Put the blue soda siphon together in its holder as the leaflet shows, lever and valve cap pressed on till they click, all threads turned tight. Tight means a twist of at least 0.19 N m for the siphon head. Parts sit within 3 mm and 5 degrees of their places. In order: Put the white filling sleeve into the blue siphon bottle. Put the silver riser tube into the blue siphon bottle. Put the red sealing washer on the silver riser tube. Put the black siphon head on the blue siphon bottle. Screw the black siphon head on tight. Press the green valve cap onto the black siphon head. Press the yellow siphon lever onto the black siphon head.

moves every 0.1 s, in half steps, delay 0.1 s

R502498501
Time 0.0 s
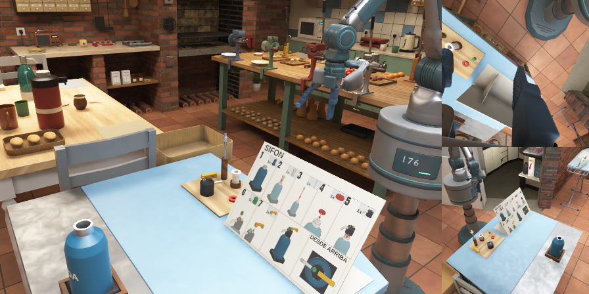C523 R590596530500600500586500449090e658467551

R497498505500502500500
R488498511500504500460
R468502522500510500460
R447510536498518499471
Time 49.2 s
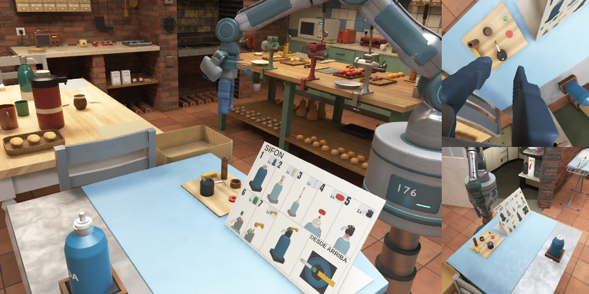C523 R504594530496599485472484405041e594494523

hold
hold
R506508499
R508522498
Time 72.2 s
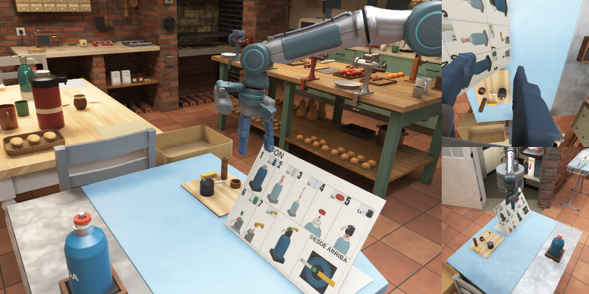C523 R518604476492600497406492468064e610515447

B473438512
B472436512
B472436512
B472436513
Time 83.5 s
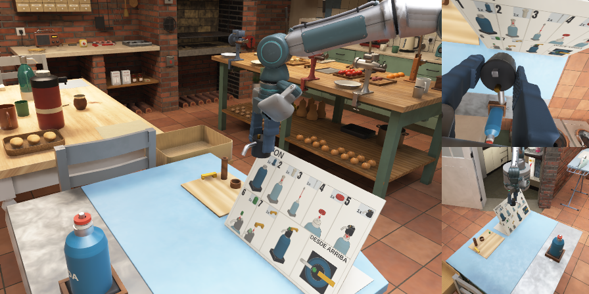C523 R531598462500600500543500410052e614509424

B537503493
B543503492
B548504492
B552505491
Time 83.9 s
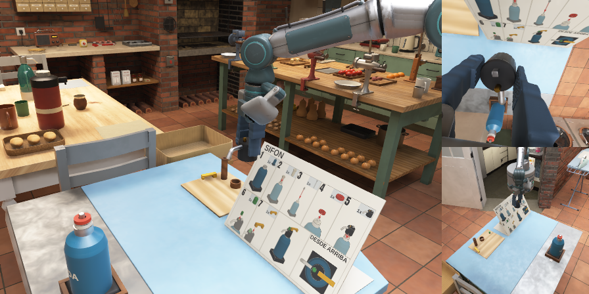C523 R521598456500600500541500409052e605509417

B556505490
B560505489
B564506489
B567506489
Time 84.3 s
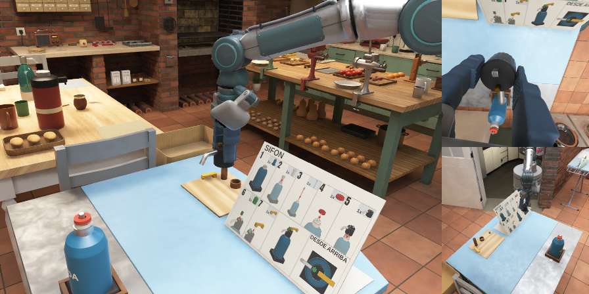C523 R505598446500600500538500408052e588509405

B568506488
B569506488
B570506488
B571506488
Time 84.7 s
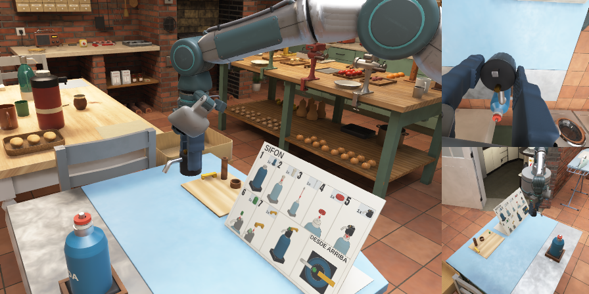C523 R484598434500600500535500406052e566509390

B571506488
B569506488
B567506488
B565506488
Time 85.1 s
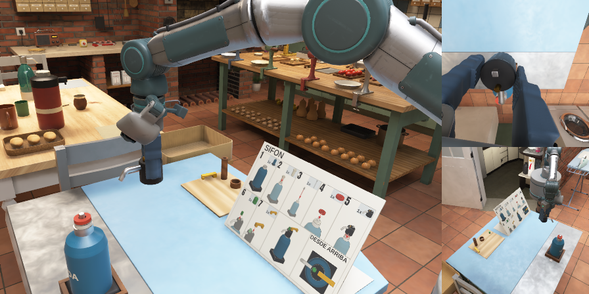C523 R462598423500600500532500405052e542509376

B563505489
B559505490
B555505490
B551505491
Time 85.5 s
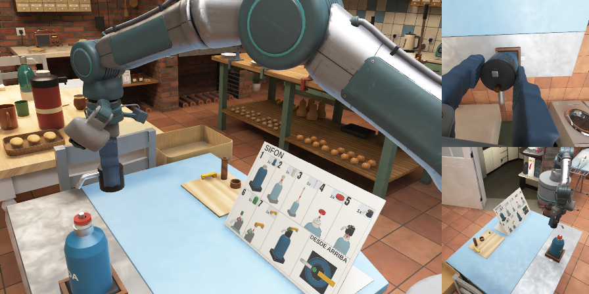C523 R442598414500600500529500404052e521509364

B546504492
B540503493
B535503494
B529503495
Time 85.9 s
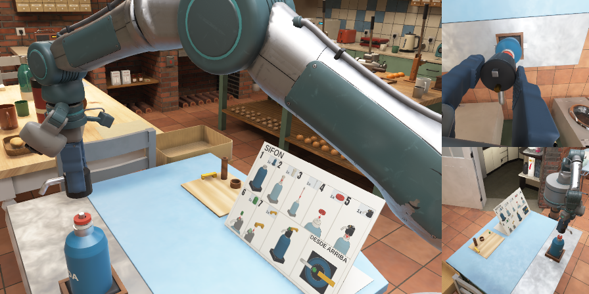C523 R427598407500600500526500404052e505509355

B523502496
B517501497
B510501498
hold
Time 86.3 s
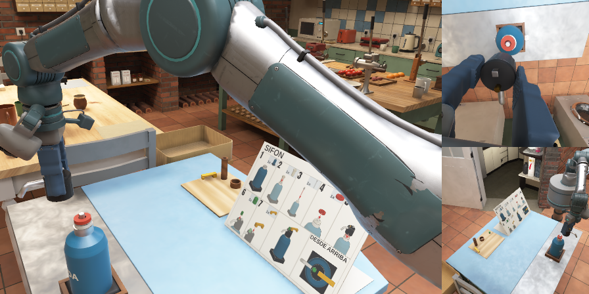C523 R419598404500600500525500403052e495509351

hold
hold
hold
R503498497
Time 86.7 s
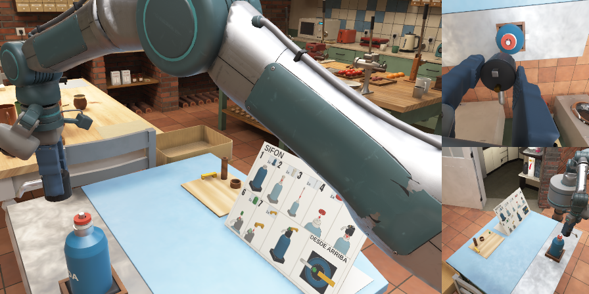C523 R419598404500600500525500403052e495509351

R513502501
R524510506
R540526511
R546538511
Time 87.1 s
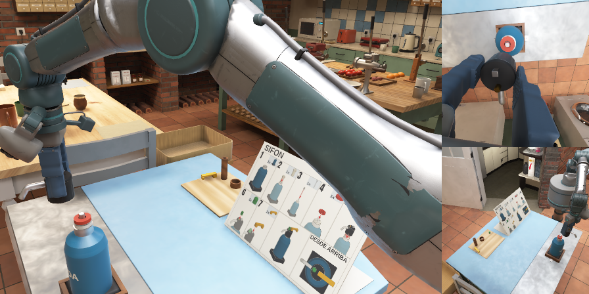C523 R421599404500600500525500403052e496508351

R537536509
R520524505
R508512500
hold
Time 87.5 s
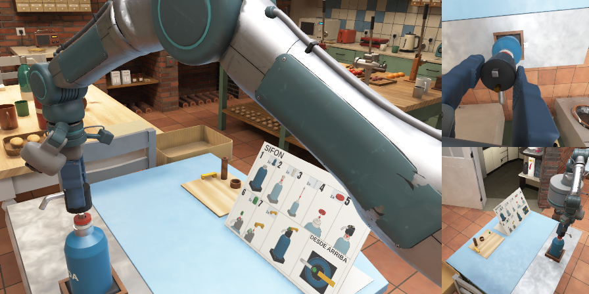C523 R428607407500600500525500403052e499506353

hold
hold
R504504499
R504512499
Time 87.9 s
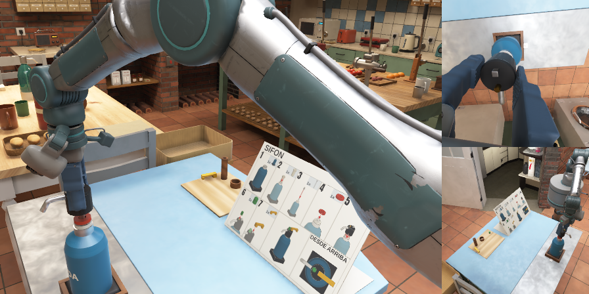C523 R428608407500600500525500403052e499507353

R504520499500502500500
R502520500
R502524500
R504524499
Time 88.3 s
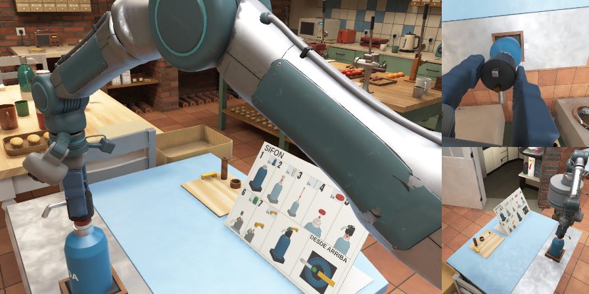C523 R428613407501600500524500403052e498509354

R504522499
R502516500
R503512497
R503510497
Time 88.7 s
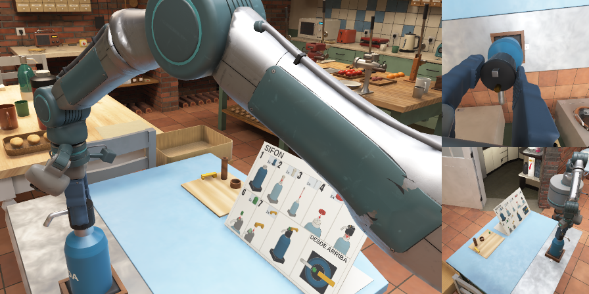C523 R428618407501600500524500403052e497511354

hold
hold
hold
R500500498500514500500
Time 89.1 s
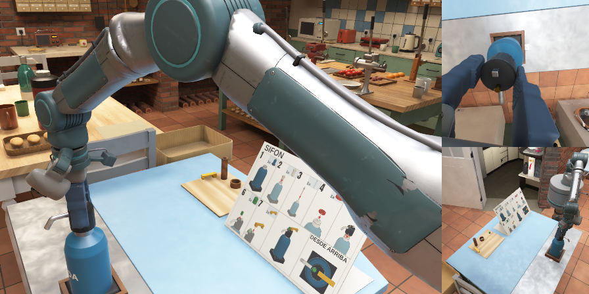C523 R428619407500600500524500403052e497511355

R495500497500532500500
R489500499500560500500
R484500500500584500500
R481500505500600502500
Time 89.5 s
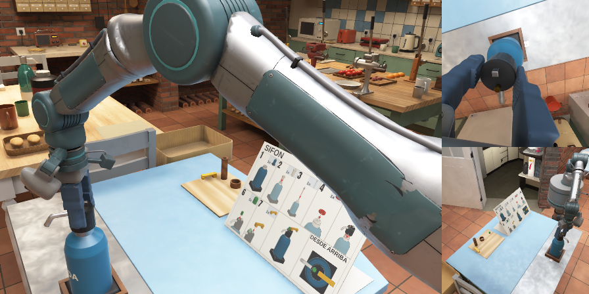C523 R427619406500600500500500400052e496513354

R480500509500608502500
R481500513500610502500
R484500518500610502500
R489500521500610502500
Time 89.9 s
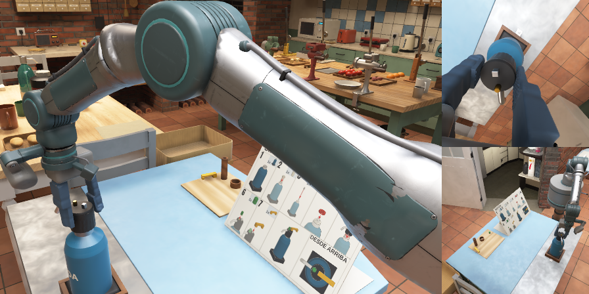C523 R422619408501600500430500429052e493518355

R494500524500610502500
R500500525500610502500
R504500526500610502500
R510500524500612502500
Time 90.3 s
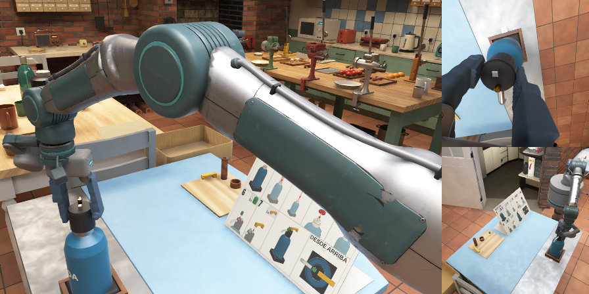C523 R420619413500600500400500502052e492523358

R514500523500612502500
R517500520500610500500
R523500517500610500500
R526500512500610500500
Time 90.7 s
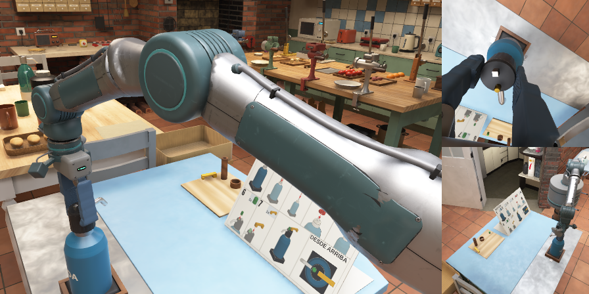C523 R422619418500600500433500575052e493525361

R529500507500610500500
R528500503500606500500
R527500500500598500500
R520500497500572500500
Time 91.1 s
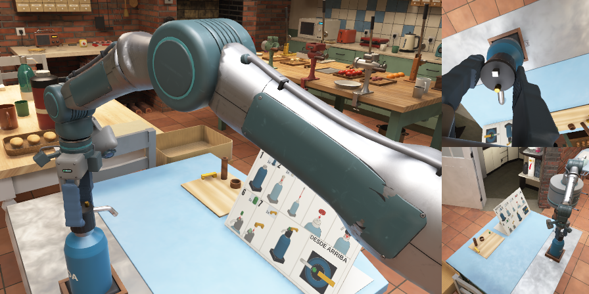C523 R427619420500600500508500600052e496522361

R514500499500546500512
R510500500500522500500
hold
hold
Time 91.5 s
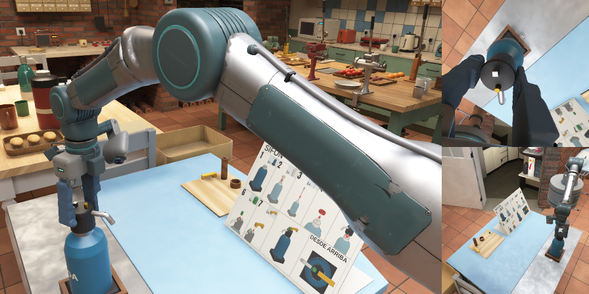C523 R429620419500600500544500590053e497519361

R502492500500498500500
R500478502500486500500
R497464505500466500500
R489460507500436500500
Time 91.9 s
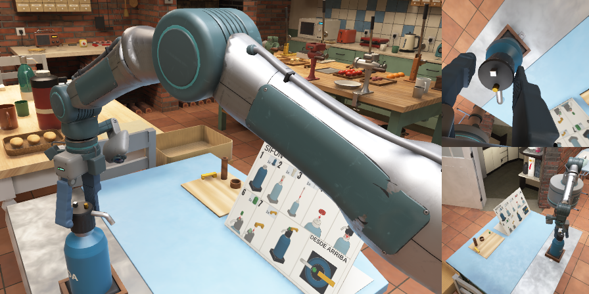C523 R429619420500600500541500591064e497519361

R482468502500412500500
R476482496500396500500
R475492490500388500500
R476496485500386502500
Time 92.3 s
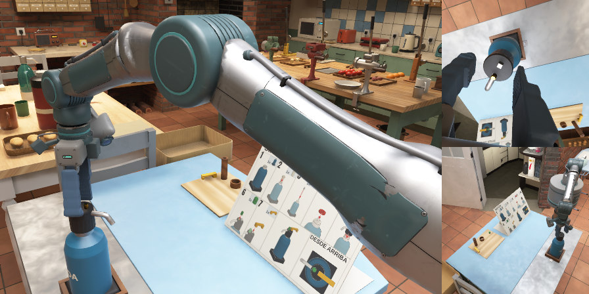C523 R424612420500600500471500596064e495523361

R481498482500388502500
R486496477502388501500
R489496472502386501500
R496496468500386500500
